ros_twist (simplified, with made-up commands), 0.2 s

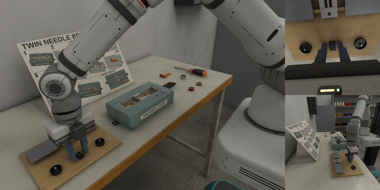R 447 463 824, 0 0 -100, -6 -100 0, 28. Base. Camera 38 640 1229, 58 -65 -49, -76 -65 -4

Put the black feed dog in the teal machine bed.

twist: {linear: {x: 0.000, y: -0.001, z: 0.000}, angular: {x: 0.02, y: 0.00, z: 0.00}}
gripper: {position: 0.000}
cmd_vel: {linear: {x: 0.000, y: 0.000}, angular: {z: 0.00}}
